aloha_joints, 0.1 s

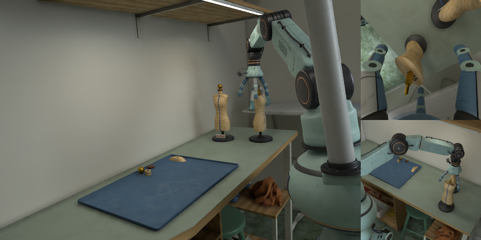R joints 55 45 55 9 75 7, 376 -516 243, 3 1 -100, 45 -89 0, 142, tips 0 -82 147, 70 41 147, -70 41 147. Torso joints 265. Base. Camera -167 889 419, 58 -79 -19, -81 -58 -9
[0.954, 0.777, 0.956, 0.158, 1.317, 0.120, 1.00, 0.000, -0.082, 0.147, 0.070, 0.041, 0.147, -0.070, 0.041, 0.147, 0.265, 0.000, 0.000, 0.000]

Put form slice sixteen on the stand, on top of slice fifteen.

[0.954, 0.777, 0.955, 0.158, 1.320, 0.120, 0.99, 0.000, -0.077, 0.147, 0.065, 0.038, 0.147, -0.065, 0.038, 0.147, 0.265, 0.000, 0.000, 0.000]
